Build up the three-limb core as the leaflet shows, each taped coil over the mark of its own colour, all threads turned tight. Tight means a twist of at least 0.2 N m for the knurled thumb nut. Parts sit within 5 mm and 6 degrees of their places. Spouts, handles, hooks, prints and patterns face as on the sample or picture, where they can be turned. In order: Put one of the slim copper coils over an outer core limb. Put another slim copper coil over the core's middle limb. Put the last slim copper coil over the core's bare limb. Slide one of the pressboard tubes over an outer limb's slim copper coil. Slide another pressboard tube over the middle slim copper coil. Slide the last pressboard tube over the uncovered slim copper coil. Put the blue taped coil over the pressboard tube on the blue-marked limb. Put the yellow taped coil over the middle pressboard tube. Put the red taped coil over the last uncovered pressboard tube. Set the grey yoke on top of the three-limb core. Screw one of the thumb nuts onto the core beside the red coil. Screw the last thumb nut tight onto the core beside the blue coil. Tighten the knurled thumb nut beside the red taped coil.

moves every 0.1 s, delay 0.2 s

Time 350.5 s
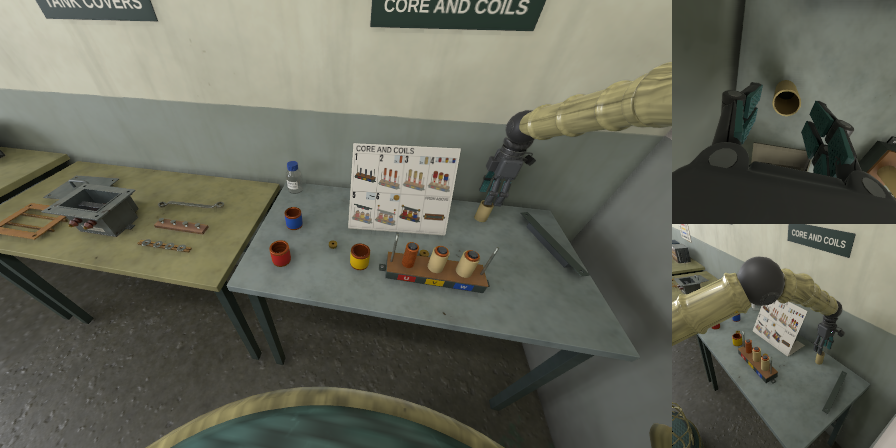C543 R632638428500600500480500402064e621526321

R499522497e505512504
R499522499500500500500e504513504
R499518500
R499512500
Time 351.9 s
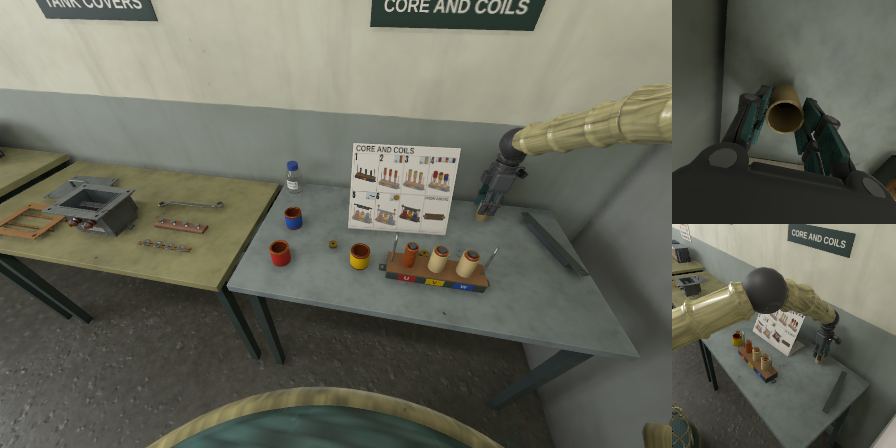C543 R631650427500600500481500402040e622532324

R500495499500500500496
R499486499
R493476495
R482470487
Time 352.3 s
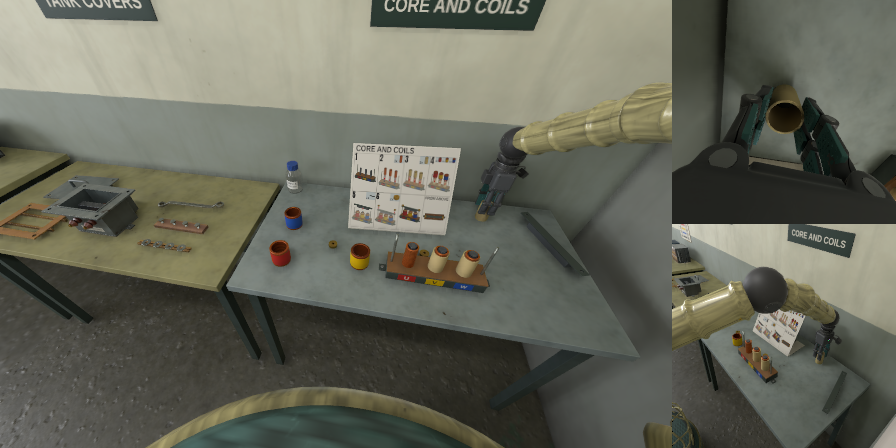C543 R631648427500600500481500402039e622530323

R472469479
R465472474
R462477472
R460480471
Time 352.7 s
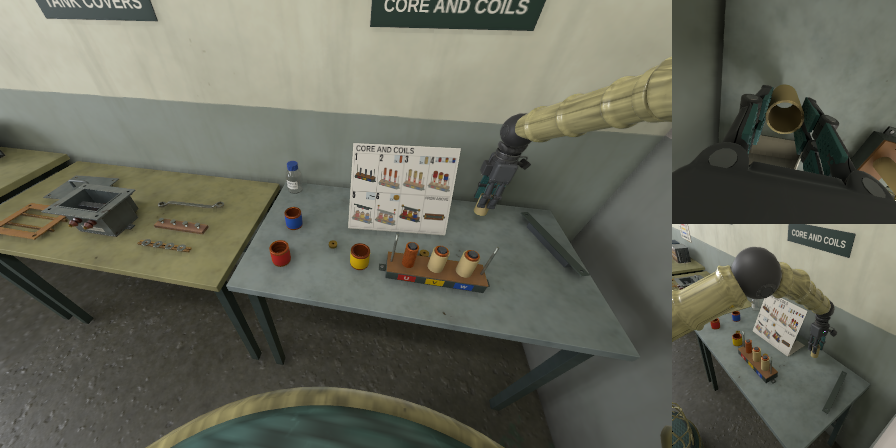C543 R623637421500600501481501402039e621520318

R459482470499500500500
R458483469
R458485469
R458486469
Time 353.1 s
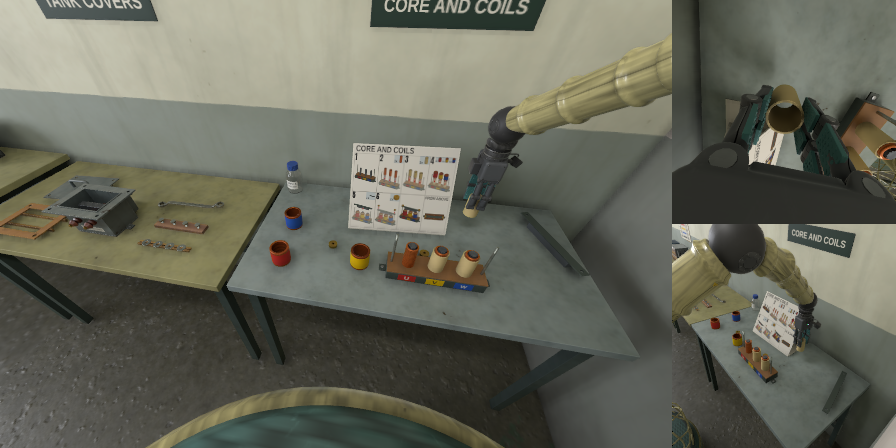C543 R605629409500600501481501402039e615505310

R458487469
R458488469
R458489469e483478486
R458490469e482480487
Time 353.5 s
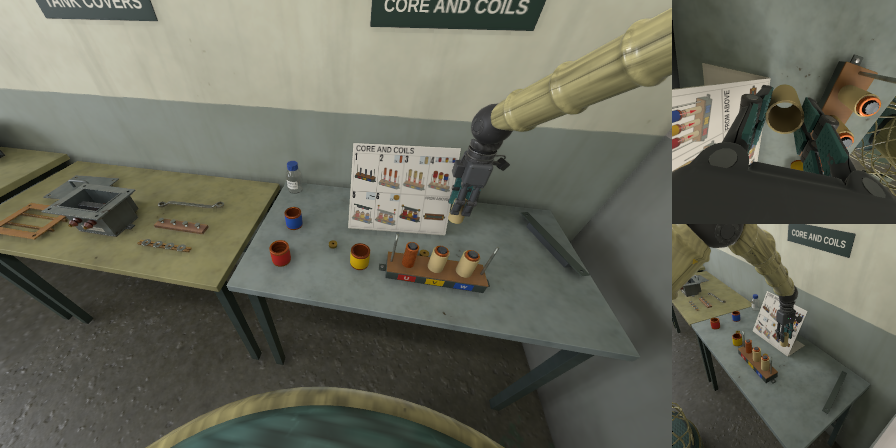C543 R587623395500600501481501402039e607492303

R458490470e480480487
R458491469e478481487
R459492470e478483488
R462494472e479485489
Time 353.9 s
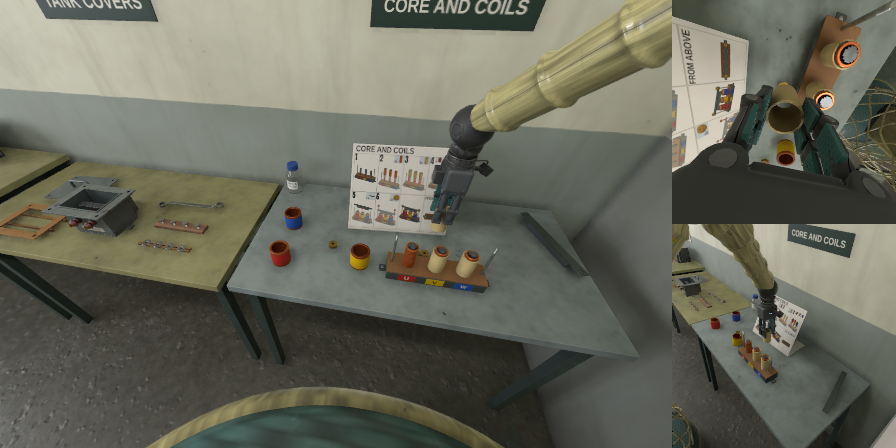C543 R569619382500600501481501402039e598483297

R468497477e483489492
R477500483e488493496
R487502491e493497500
R495505497e497501503
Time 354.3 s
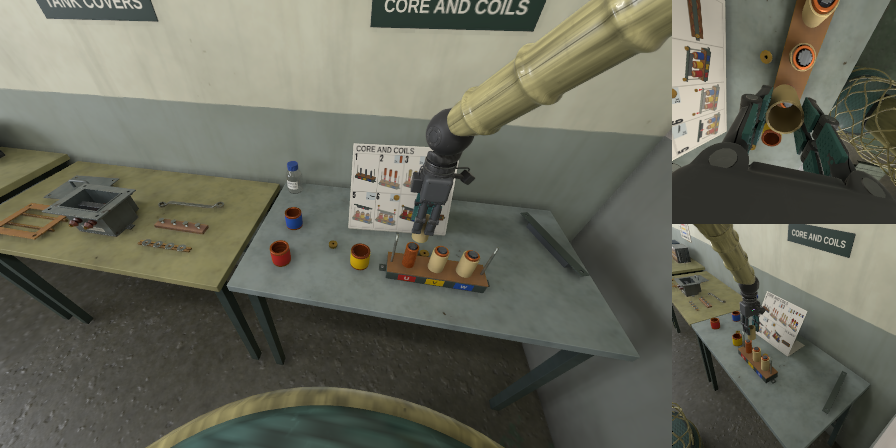C543 R554617371500600501481501402039e589475292

R499506500e500503504
R500503500e501502502
hold
hold
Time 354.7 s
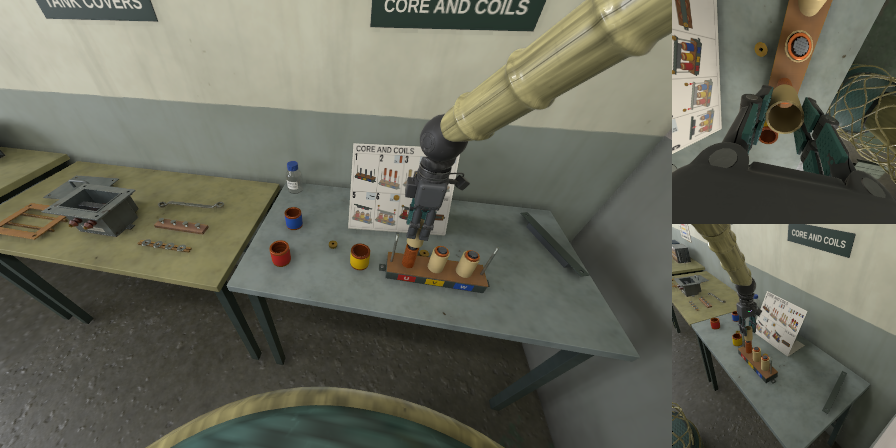C543 R552619370500600500481500402039e587475293

R499502500
R499505499500500501500
R499507499
R499507500500500501500
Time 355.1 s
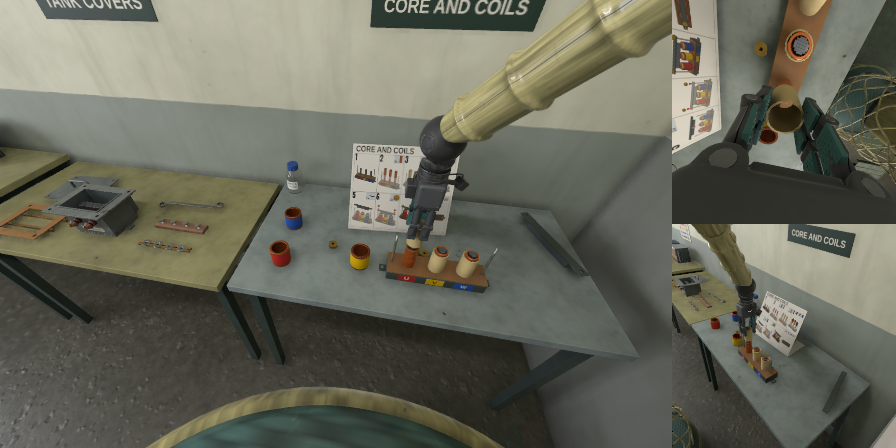C543 R552619370500600500481500402039e587475293

R499507500
R500508500
R500513499
R500519499
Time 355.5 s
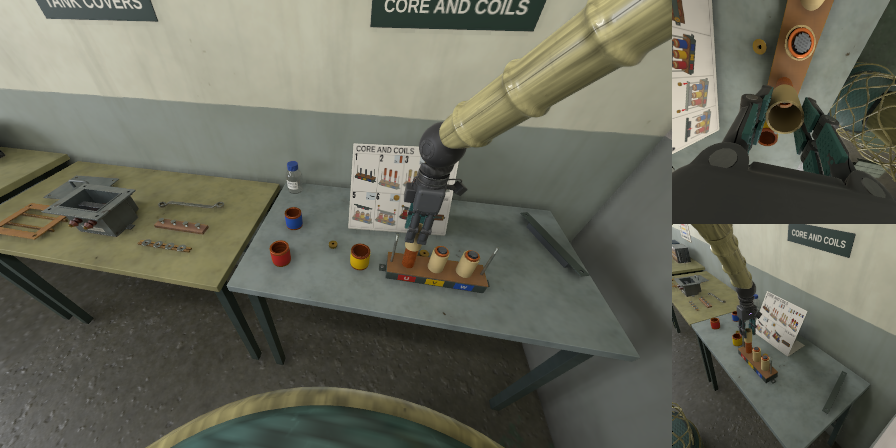C543 R552622370498600500481500402039e587477295

R500525500
R500528500
R499527500
R499522500
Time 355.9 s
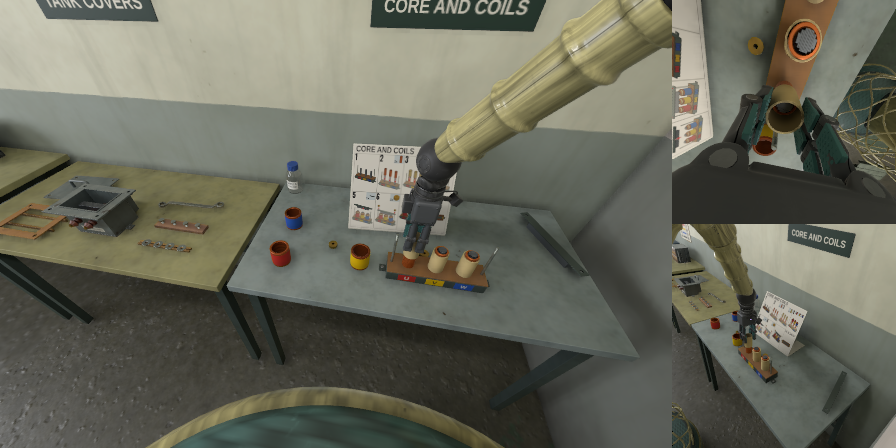C543 R552632370498600500481500402039e586480300

R500515500
R500510500
R500505499
hold
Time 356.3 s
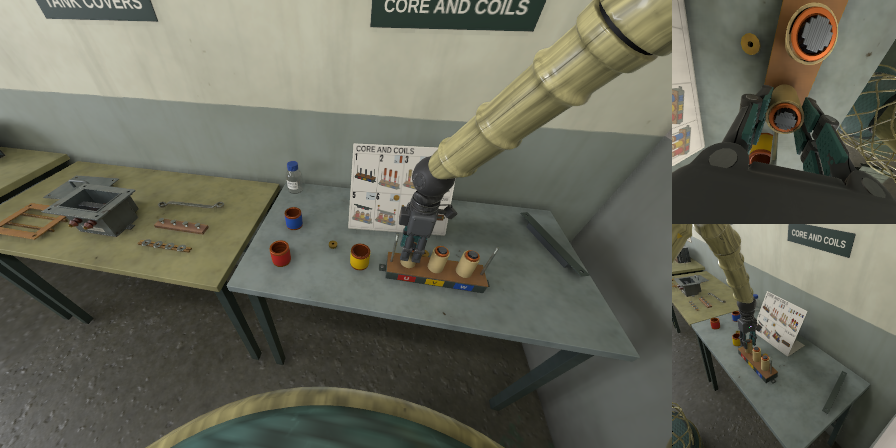C543 R552640370498600500481500402039e583484306

hold
hold
R500500500500500500540
hold
hold
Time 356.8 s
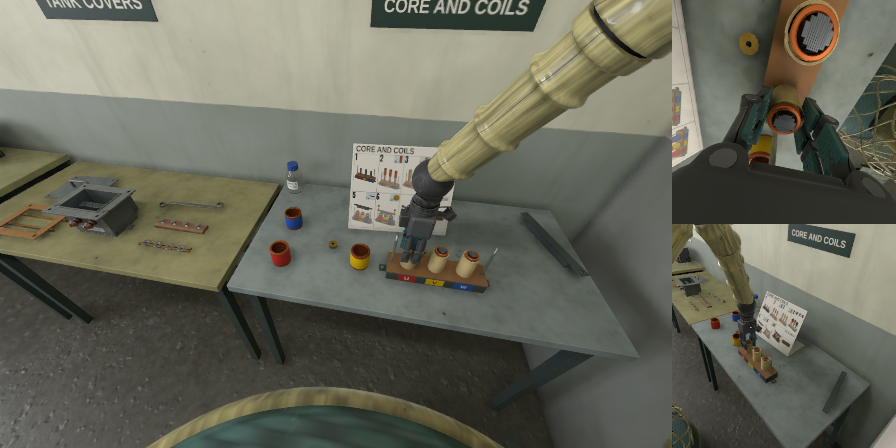C543 R552641369499600500481500402039e583485307

hold
R500498500
R500490500
R499479501
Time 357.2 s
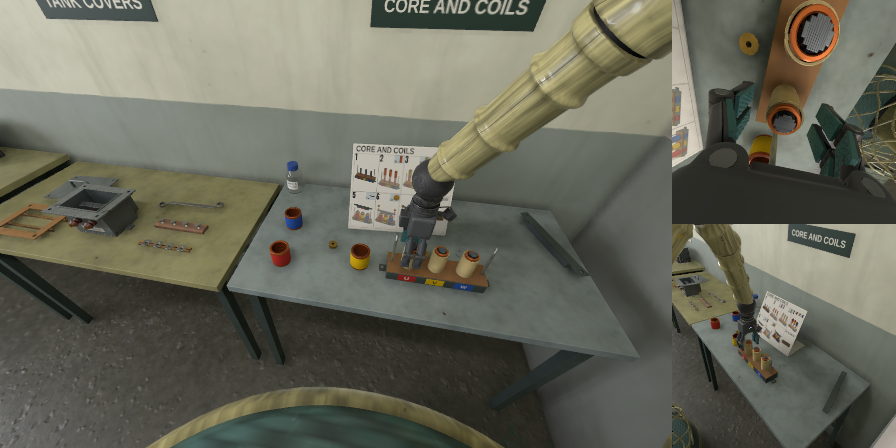C543 R552641369499600500481500402079e583485307

R495467502
R489459506
R477461513
R465469520
